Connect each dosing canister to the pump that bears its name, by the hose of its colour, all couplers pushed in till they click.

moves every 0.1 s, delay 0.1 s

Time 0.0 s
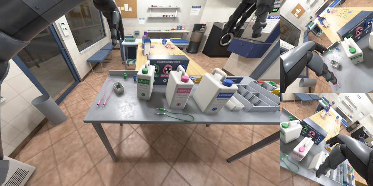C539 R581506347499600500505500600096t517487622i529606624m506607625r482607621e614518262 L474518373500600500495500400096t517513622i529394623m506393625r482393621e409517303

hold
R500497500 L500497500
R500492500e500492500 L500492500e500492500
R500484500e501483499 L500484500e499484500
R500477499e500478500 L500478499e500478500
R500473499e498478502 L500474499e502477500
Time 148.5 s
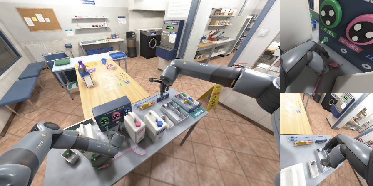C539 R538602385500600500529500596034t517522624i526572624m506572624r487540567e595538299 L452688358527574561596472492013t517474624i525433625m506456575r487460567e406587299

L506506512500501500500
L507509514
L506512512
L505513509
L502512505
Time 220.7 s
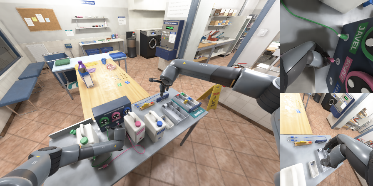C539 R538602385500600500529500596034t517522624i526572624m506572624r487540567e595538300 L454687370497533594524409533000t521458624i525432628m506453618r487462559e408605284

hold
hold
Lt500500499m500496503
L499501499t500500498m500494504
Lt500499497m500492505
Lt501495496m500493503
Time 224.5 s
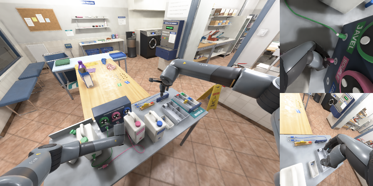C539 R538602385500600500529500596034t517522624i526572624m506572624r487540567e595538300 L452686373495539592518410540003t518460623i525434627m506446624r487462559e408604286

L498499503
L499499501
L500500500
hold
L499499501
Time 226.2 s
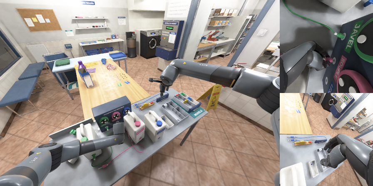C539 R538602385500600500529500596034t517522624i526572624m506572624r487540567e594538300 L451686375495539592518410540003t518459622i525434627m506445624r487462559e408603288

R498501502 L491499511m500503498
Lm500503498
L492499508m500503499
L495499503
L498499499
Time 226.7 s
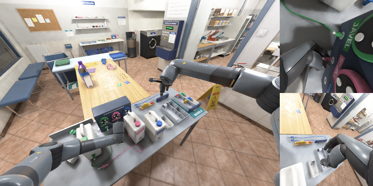C539 R537602385500600500529500596034t517522624i526572624m506572624r487540567e594538300 L450686376495540592518410540002t518459622i525433627m506447623r487462559e408603288

L499499497
L500499496
R501499498 L500499496
hold
L500499497
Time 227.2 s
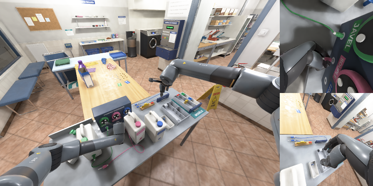C539 R538602385500600500529500596034t517522624i526572624m506572624r487540567e595538299 L452686374495539592518410539003t518460623i525434627m506447623r487462559e408603286

hold
hold
Lt498517500i501485500m500487501
Lt498522499m500489499
Lt498523498i502485500m500489499
Lt498515499i501492500m500490498
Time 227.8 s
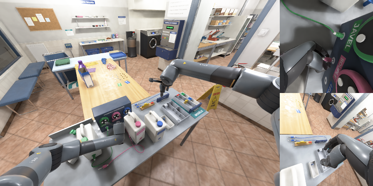C539 R538602385500600500529500596034t517522624i526572624m506572624r487540567e595538299 L452686374495539592518410539022t517470623i526424627m506439623r487462559e408603286

Lt500503501i500500501m500488499
Lt500497502i499503500m500485501
Li500503499m500491503
Li500499499m500497503
R500499499 Lt500498500i500498498m500501502
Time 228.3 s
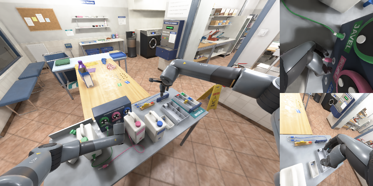C539 R538602385500600500529500596034t517522624i526572624m506572624r487540567e595538299 L452686374494539592518410539043t516480623i526421627m506421624r487462559e408603286

Lm500502500
hold
Lm500501500
L500500500500500501500
L500501499501500503500
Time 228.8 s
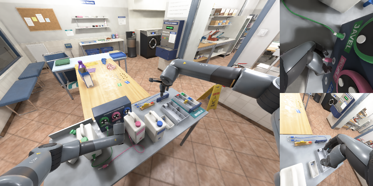C539 R538602385500600500529500596034t517522624i526572624m506572624r487540567e595538299 L452686374494539592519410539041t516478623i527419625m506423625r487462559e408603287

L499501497503501505500
L499502496504502507500
L499503496504502508500
L500502497504501507500
L499502497503501505500
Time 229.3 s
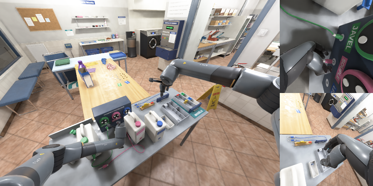C539 R538602385500600500529500596034t517522624i526572624m506572624r487540567e595538299 L451687373492532594531411533041t516478623i527419625m506423625r487462559e411605286

hold
L500500499501500501500
hold
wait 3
L500501500
hold
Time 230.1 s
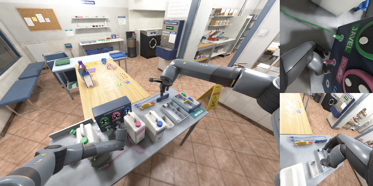C539 R538602385500600500529500596034t517522624i526572624m506572624r487540567e595538299 L451687372492530595533411531041t516478623i527419625m506423625r487462559e411606286

hold
hold
Lt500501501i499508500m500503500r500503506
hold
Lt500501500m500502500r500503506
Lr500502504
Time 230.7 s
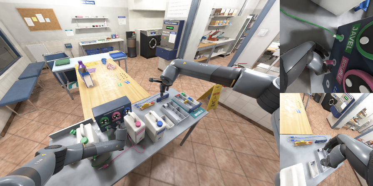C539 R538602385500600500529500596034t517522624i526572624m506572624r487540567e595538299 L451687372492530595533411531037t516479624i526426625m506425625r487465564e411606286

hold
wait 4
L500500498
L501499496
hold
hold
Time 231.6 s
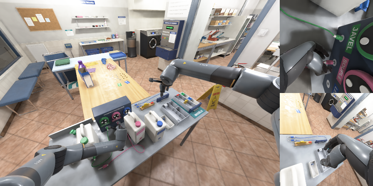C539 R538602385500600500529500596034t517522624i526572624m506572624r487540567e595538299 L451687372492530595533411531037t516479623i526427625m506426625r488467567e411606285

hold
Lt503485500i499511500m500512501
Lt504477499i498519496m500517495
Li498519495m500518494
Lt502488498i498519493m500518492
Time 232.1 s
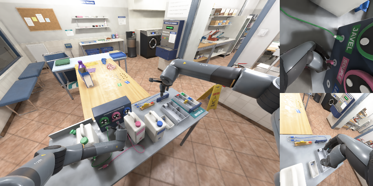C539 R538602385500600500529500596034t517522624i526572624m506572624r487540567e595538299 L451687371492530595533411531009t519465624i525440623m506439622r488467567e411606285

Lt503484496i499518492m500516493
Lt504477492i498518490m500516491
Lt506469487i499518490m500517488
Lt506465484m500517488
Lt507461481
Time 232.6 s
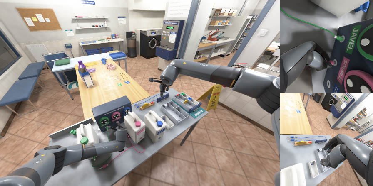C539 R538602385500600500529500596034t517522624i526572624m506572624r487540567e595538300 L451687371492530595533411531003t519465625i524446622m506445621r488467567e411606285

Lt508458478
hold
L499500501
hold
L499501502
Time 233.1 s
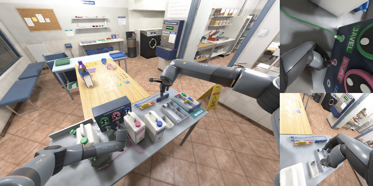C539 R538602385500600500529500596034t517522624i526572624m506572624r487540567e595538300 L451687371492529595534411530002t521463624i524444622m506445621r488467567e411606285

L499501504
L498501506
L497502508
L495502511
L494502513
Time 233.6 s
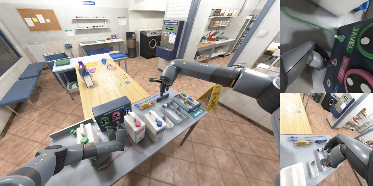C539 R538602385500600500529500596034t517522624i526572624m506572624r487540567e595538301 L451687372492529595534411530001t522462624i524444622m506445621r488467567e411606287

L493502515t499492497
L492502517t500488494
L491502519t501484493
L491500521t503475489
L491499521t505465485
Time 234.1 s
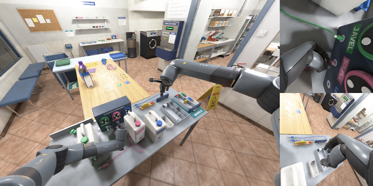C539 R538601385500600501529499596034t517522624i526572624m506572624r487540567e594539301 L451688374492530595533411531004t521467624i524447621m506447620r488467567e412606288

hold
L493498515
L495498508
L496499505
R497502504 L496499504
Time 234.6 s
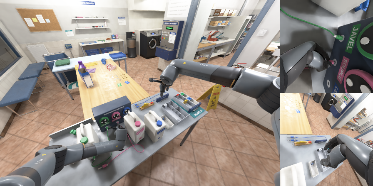C539 R538602385500600500529500596034t517522624i526572624m506572624r487540567e594538300 L451687372492530595533411530002t522464624i524445622m506446620r488467567e411606286

L496499504
hold
R500500500 L497499505
hold
hold
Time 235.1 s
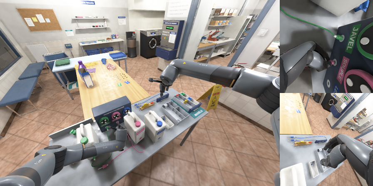C539 R537602385500600500529500596034t517522624i526572624m506572624r487540567e594538300 L451687372492529595534411530002t522464624i524445622m506446620r488467567e411606286

L497500506
L498500508
L497500509
L496500511
L495500513
L495501514
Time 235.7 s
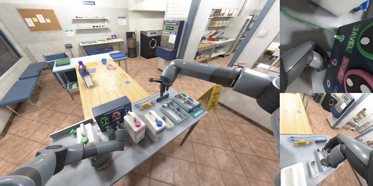C539 R538602385500600500529500596034t517522624i526572624m506572624r487540567e594538301 L451687373492529595534411530002t522464624i524445622m506446620r488467567e412606287

hold
R499502505
L495500514
hold
hold
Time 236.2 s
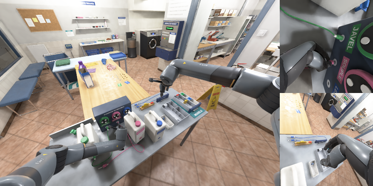C539 R538602385500600500529500596034t517522624i526572624m506572624r487540567e594539301 L451687373492530595533411531002t522464624i524445622m506446620r488467567e412606288

L494501516
L493501518
L491501520
L490501522
L489501524
L489502525
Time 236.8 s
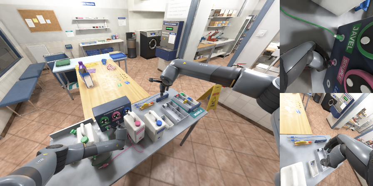C539 R537601385500600501529499596034t517522624i526572624m506572624r487540567e594539302 L450687375492530595533411531002t523464624i524445622m506446620r488467567e411606289

L492502522
L493501519
hold
L492501517
L494500515
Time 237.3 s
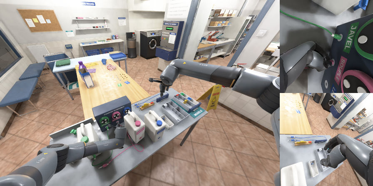C539 R537601385500600501529499596034t517522624i526572624m506572624r487540567e594539302 L449687377492529595533411530002t523464624i524445622m506446620r488467567e412606289

L496500511
L498499507
L500499503
L501499501
L501499499
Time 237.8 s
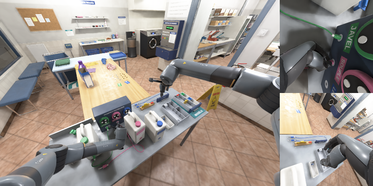C539 R538602385500600500529500596034t517522624i526572624m506572624r487540567e595538300 L450687374492529595534411530002t523464624i524445622m506446620r488467567e412606286

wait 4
L501499499
L502499499
hold
hold
Lt496506499i501490499m500488501
Lt494522498m500490499
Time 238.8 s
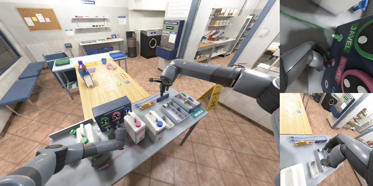C539 R538602385500600500529500596034t517522624i526572624m506572624r487540567e595538299 L450687373492529595534411530002t523463623i524444622m506445621r488467567e412606286

Li501490499m500490498
Lt496519499i501487501m500487500
Lt499504501i501490503m500490503
Lt500497502i500495503m500494504
Lt501494501m500500503
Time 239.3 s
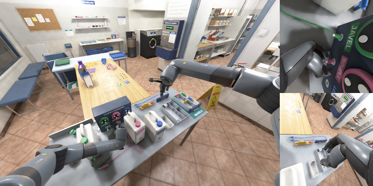C539 R538602385500600500529500596034t517522624i526572624m506572624r487540567e595538299 L451687373492530595533411531041t517484622i526427623m506427622r488467567e412606286

Lt501495501i500502501m500501502
L500499499m500501501
hold
L500500500
hold
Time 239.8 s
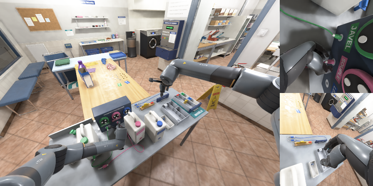C539 R538602385500600500529500596034t517522624i526572624m506572624r487540567e595538300 L451687373492530595533411531034t518478624i526428624m506428624r488467567e411606286

L499499499
L495495495
L491491491
L489489489
L489489489
L493493494
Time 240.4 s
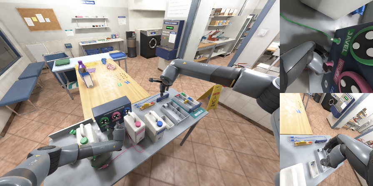C539 R538602385500600500529500596034t517522624i526572624m506572624r487540567e595538299 L447683370492530595533411531034t518478624i526428624m506428624r488467567e406604284

hold
L500500500
hold
Rt508508500i501509500m500508500r500496503
Rt519526495i501515500m500514500r500501508
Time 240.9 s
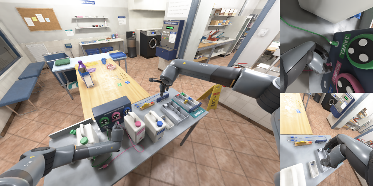C539 R538602385500600500529500596034t517522624i526572624m506572624r487540567e595538299 L446682368492530595533411531034t518478624i526428624m506428624r488467567e403603283

Rt518537486m500514500r500503510
Rt514539476r500504511
Rt507535470r500505510
Rt504525474r500506510
Rt503514484r500507510
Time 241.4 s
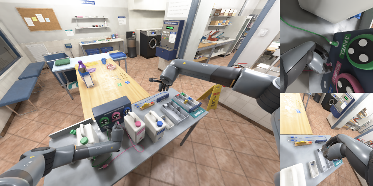C539 R538602385500600500529500596003t539568602i527587624m506587624r487542581e595538300 L446682368492530595533411531034t518478624i526428624m506428624r488467567e404603283

Rt503506492r499508510 L500500500
Rt504502496r499509509
Rt504502497r499510509
Rt505501497r499511508
Rt504501497r499512507
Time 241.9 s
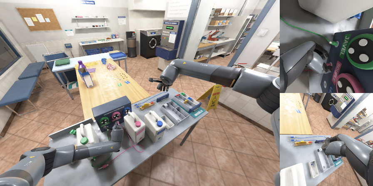C539 R538602385500600500529500596000t546582584i527587624m506587624r486557598e595538300 L446682368492530595533411531034t518478624i526428624m506428624r488467567e404603283

Rt504501497r499510506
R498501499500499500500r500505503 L500499498t499497500i500501501m500517488r499493499
R488503497500495500500t502501498r500503503 L498493489499497500500t499496500i500503501m500529457
R475507494500491499500t502501498r500502503 L496487479499493500500i500504500m500524453e492501489
R463511492499488499500t502501498 L496482469499490501500t500496499i500504499
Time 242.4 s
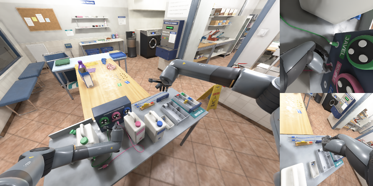C539 R534603384500600500524500597000t551584581i527587624m506587624r485568606e593539301 L445680365489531595532411533017t517475624i526430625m506454596r487461566e401602280

R454515490499484500500t502501498r500502503 L495479461499488501500t500489497i499510497r500499498
R448519489500481500500t502501498r500502503 L496478453498485501500t499500500i500501500r500499500
R444521488500479500500t502501498r500502502 L497479448497484502500r500500501
R443523488500479500500t502501497r500503502 L499483445496483502500t500506501
R443522487500479500500r500503502 L501489443494483502500
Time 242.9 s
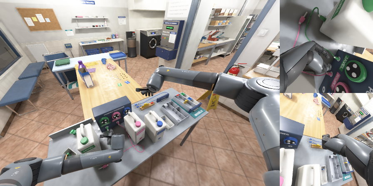C539 R510612379501600499494501600000t554585578i527587624m506587624r485572610e584544307 L442670344468534589525413542010t517472623i525434624m506456575r487459566e397603273

R442519486501479501500t501501497r500502502 L505499443491483501500
R442517485501480502500t501501497r500502502 L509510445488483501500
R449523486500483502500t501501498r500502502 L514522451485483500500
R461533489500487501500t502501498r500502502 L517531459482482499500
R479546494500493501500t501501498r500502502 L518531472479481498500
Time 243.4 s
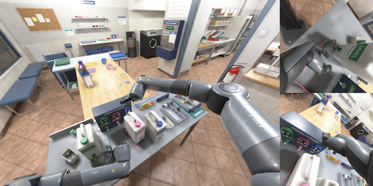C539 R477625372501600500456500590000t556587573i527587624m506587624r485576614e565555314 L445674311441550563508426567014t517475623i525433625m506456575r487460567e405614262

R495554498t501501497r500502502 L516526483479480496500
R503551499t501501497r500503502 L512517493480478495500
R504542498t501501497r500503502 L507509499481477495500e520507510
R503530496t501502497r500503502 L503502503483478493500e508498520
R502521497r500503502 L500499506484478492500e499491525
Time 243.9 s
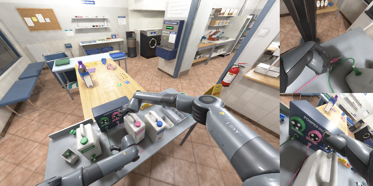C539 R474650370500600500452500588000t558589569i527587624m506587624r484580617e559568312 L451685303430570513472456585014t517475623i525433625m506456575r487460567e417619266

R500510498r500503502 L498499508487480493500e495488525
Rr500503502 L498501508490483494500e493488521
R501500500r500503501 L498506506493487495500e496491515
Rr500504501 L498509504495491496500e500495510
Rr500504501 L499507502e499496507
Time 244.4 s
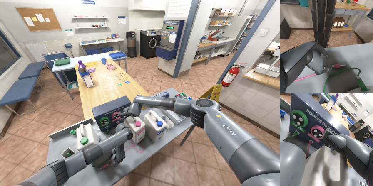C539 R475655369500600500453500588000t558590567i527587624m506587624r484585620e559569311 L451687305440576477442478579014t517475623i525433625m506456575r487460567e416614276

Le498497505
hold
L500500500500499500500
hold
hold
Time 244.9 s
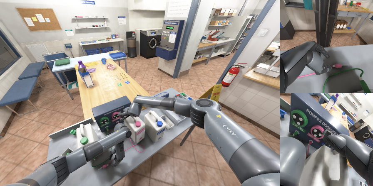C539 R475654369500600500453500588000t558590567i527587624m506587624r484588621e559569312 L450688305441577474440480577014t517475623i525433625m506456575r487460567e415613277

hold
hold
L499500500
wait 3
L493502499498499499500e493495504
L486504497496498498500e489490507
L482506497496498498500e489490507
